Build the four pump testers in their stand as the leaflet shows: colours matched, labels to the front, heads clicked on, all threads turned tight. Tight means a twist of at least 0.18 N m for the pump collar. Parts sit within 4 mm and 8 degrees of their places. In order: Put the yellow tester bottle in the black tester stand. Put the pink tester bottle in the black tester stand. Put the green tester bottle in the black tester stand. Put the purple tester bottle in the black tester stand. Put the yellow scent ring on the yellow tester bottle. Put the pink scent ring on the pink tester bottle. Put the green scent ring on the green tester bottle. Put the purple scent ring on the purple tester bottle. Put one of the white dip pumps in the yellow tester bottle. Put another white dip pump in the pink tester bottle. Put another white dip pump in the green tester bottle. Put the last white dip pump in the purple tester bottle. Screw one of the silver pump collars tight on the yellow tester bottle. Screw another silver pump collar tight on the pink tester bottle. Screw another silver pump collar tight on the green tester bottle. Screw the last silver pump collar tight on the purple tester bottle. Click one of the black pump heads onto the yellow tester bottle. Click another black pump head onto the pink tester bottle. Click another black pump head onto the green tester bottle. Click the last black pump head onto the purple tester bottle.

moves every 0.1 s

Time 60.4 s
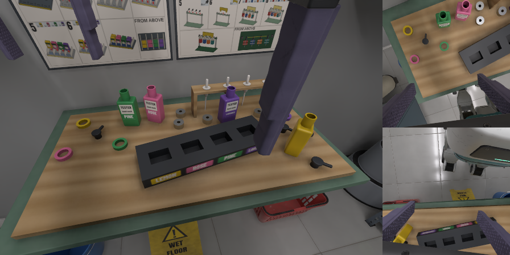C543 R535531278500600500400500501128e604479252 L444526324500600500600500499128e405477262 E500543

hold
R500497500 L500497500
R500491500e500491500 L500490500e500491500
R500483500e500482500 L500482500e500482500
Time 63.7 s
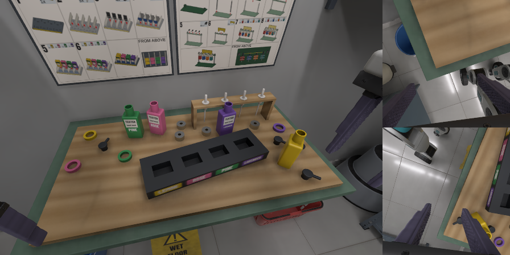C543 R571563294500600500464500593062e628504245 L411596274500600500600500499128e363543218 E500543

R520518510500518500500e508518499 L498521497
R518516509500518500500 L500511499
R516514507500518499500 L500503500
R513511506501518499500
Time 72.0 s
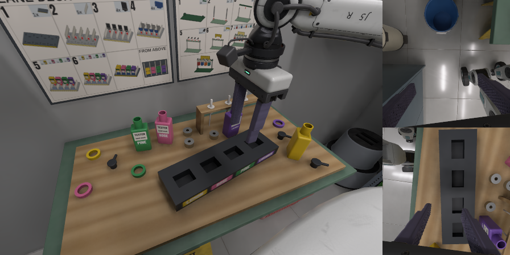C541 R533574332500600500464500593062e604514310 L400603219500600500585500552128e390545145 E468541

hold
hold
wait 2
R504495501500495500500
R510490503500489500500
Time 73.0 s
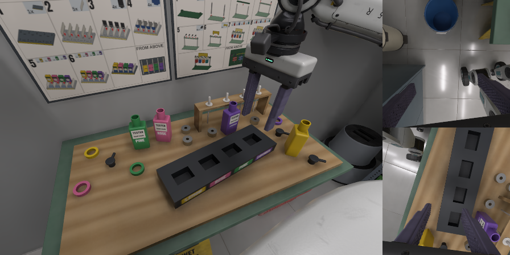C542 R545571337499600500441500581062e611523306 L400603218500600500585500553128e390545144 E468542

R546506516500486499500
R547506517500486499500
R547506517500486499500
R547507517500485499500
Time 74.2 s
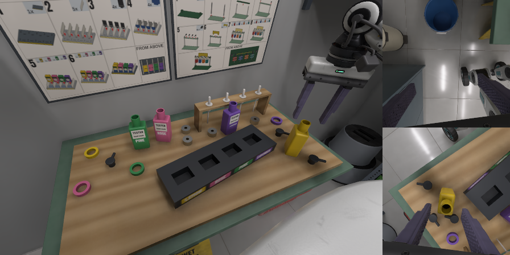C542 R590583353500600500406500534062e622544291 L400603218500600500585500553128e390545144 E468542

R500500500500500500500
hold
R500501500
R499508500
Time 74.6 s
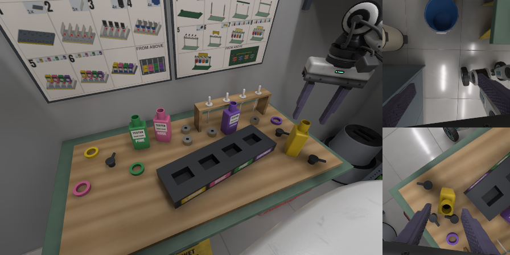C542 R590583353500600500406500534062e622544291 L400603218500600500585500553128e390545144 E468542

R499517499500501500500
R500522499e504501492
R500524500e504497493
R500522500
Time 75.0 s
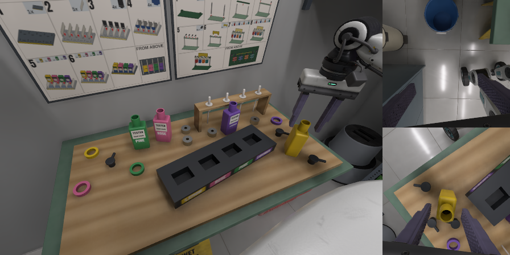C542 R590592353500600500406500534062e623544289 L400603218500600500585500553128e390545144 E468542

R500518500
R500514500
R500510500
R500505500
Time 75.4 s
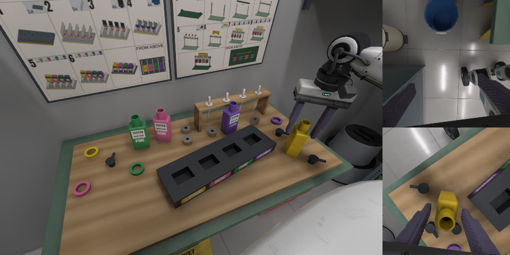C542 R590598353500600500406500534062e624545287 L400603218500600500585500553128e390545144 E468542

hold
hold
R500500500500500500462
hold
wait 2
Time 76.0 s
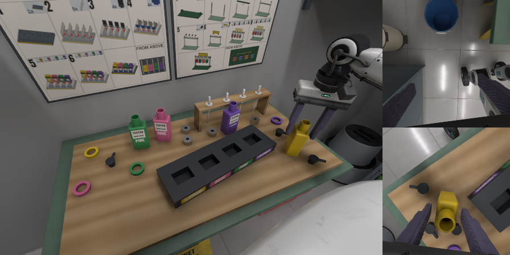C542 R590599353500600500406500534060e624545287 L400603218500600500585500553128e390545144 E468542

hold
hold
hold
hold
R499489499500502500500
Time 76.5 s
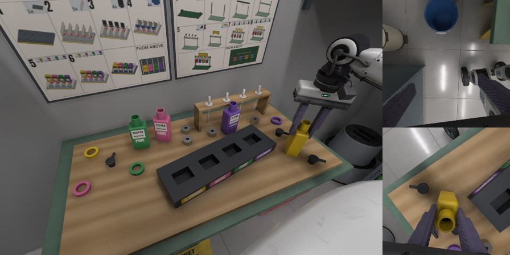C542 R590599353500600500406500535039e624545287 L400603218500600500585500553128e390545144 E468542

R495478498500503500500
R483473495500505500500
R471473491500508500500
R460477487500509500500
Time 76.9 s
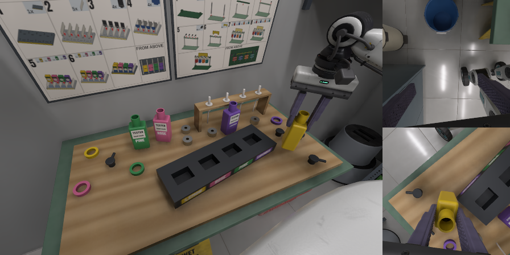C542 R580587350500600501410500544039e623542290 L400603218500600500585500553128e390545144 E468542

R453483484500509500500
R449489483499509500500
R448492483499508501500
R448493483499508501500
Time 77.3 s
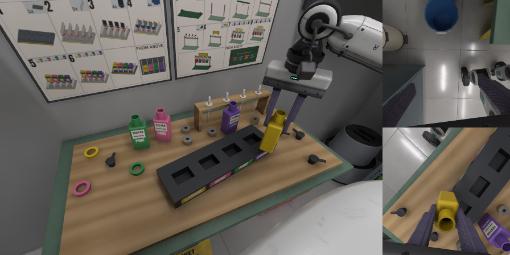C542 R558582343501600500417501555039e618535299 L400603218500600500585500553128e390545144 E468542

R448493483500509501500
R448494483500509501500e478474523
R448494482500509502500e473471523
R448493483500509502500e469472523
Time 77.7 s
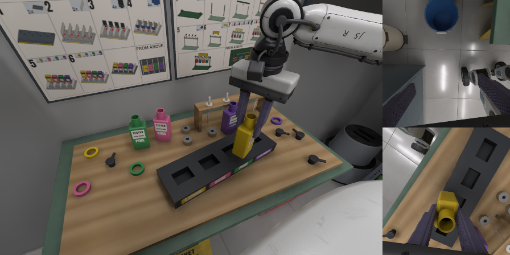C542 R536580335501600501425500566039e607524310 L400603218500600500585500553128e390545144 E468542

R448494483499509501500e464473523
R447494483499509501500e460474522
R447495483500509501500e457475519
R447499483500508501500e455479517
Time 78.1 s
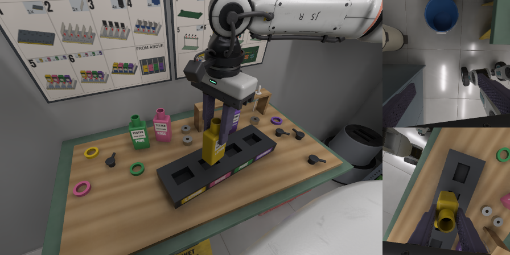C542 R516577328501600500434500575039e589512320 L400603218500600500585500553128e390545144 E468542

R449503484500508502500e454482513
R455511486500509502500
R464519489500509501500
R479522495500507501500
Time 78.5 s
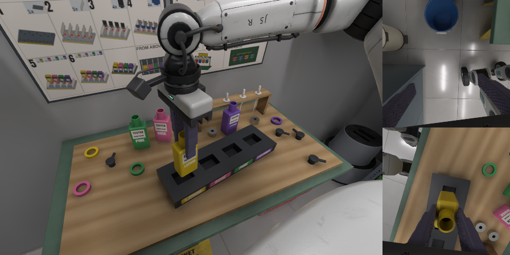C542 R495583322501600500445500583039e571506325 L400603218500600500585500553128e390545144 E468542

R492520499500505501500
R499512500500503501500
R500504501500501501500
hold
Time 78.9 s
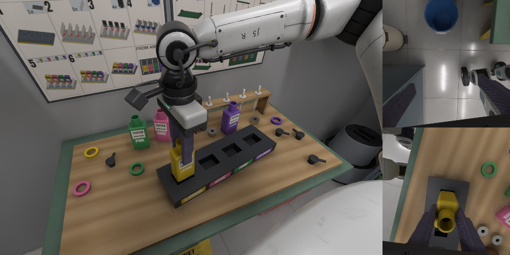C542 R494587322500600500448500586039e569508326 L400603218500600500585500553128e390545144 E468542

hold
R500507500
R499514499
R499517500
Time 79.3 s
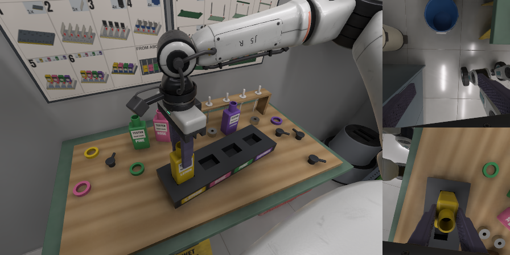C542 R494591322500600500448500586039e568510327 L400603218500600500585500553128e390545144 E468542

R500515500
R500512500
R500508500
R500505500
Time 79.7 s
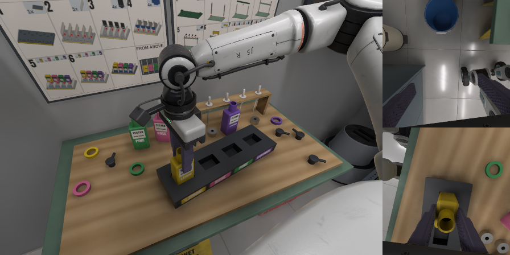C542 R494596322500600500448500586039e567512328 L400603218500600500585500553128e390545144 E468542

hold
hold
R500500500500500500523
hold
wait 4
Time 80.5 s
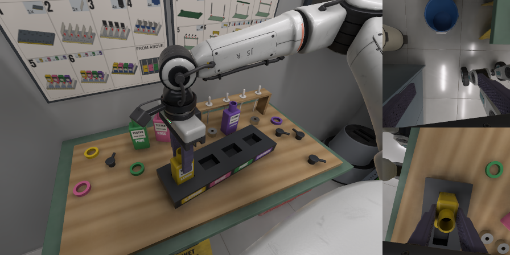C542 R494596322500600500448500586047e567512328 L400603218500600500585500553128e390545144 E468542

hold
hold
hold
hold
R500490500
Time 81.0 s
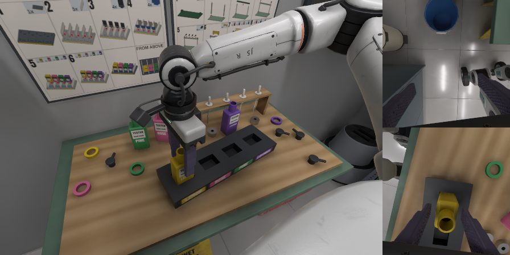C542 R494596322500600500448500586062e567512328 L400603218500600500585500553128e390545144 E468542

R500478500e503487495
R500466500
R499461502500502500500
R495465512500507500500
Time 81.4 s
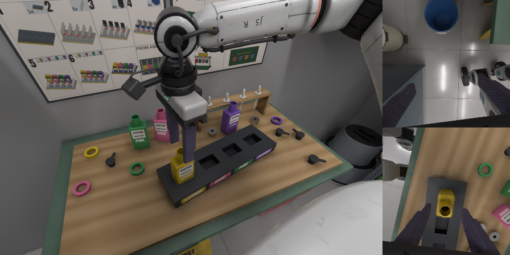C542 R494581323499600500451499587062e569506325 L400603218500600500585500553128e390545144 E468542

R490473524500512499500
R485483536500514499500
R481492545500515500500
R480499549500515500500e473502504
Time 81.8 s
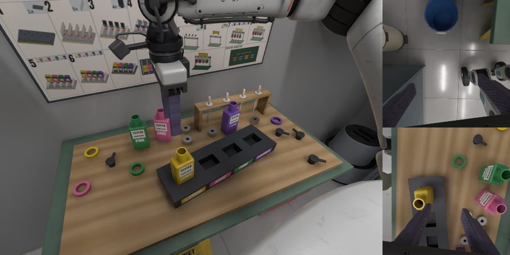C542 R487574340500600499471501596062e562505326 L400603218500600500585500553128e390545144 E468542

R480503550500516500500e470503503
R479506550501516500500
R480508549502515500500
R482511543502515500500
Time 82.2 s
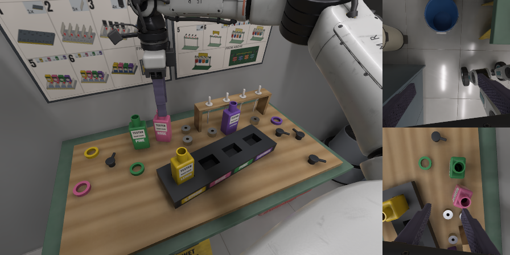C542 R478577361500600499494501600062e547508327 L400603218500600500585500553128e390545144 E468542

R486514536501515500500
R491517523501514501500
R496517511502511501500
R499511504502506500500
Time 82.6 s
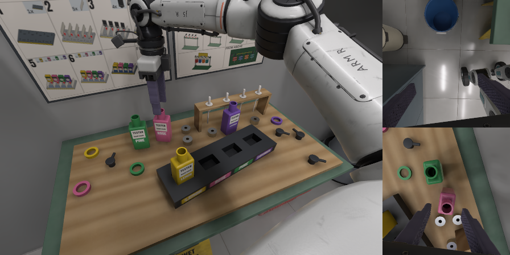C542 R475583369500600499513501599062e538514328 L400603218500600500585500553128e390545144 E468542

hold
hold
hold
R500508501
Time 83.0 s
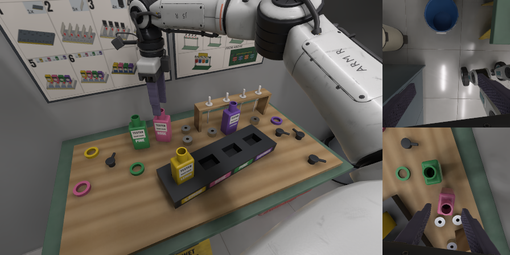C542 R475584369500600500513500599062e537514328 L400603218500600500585500553128e390545144 E468542

R499517500
R499524500500499500500
R499524500
R500522500500499500500
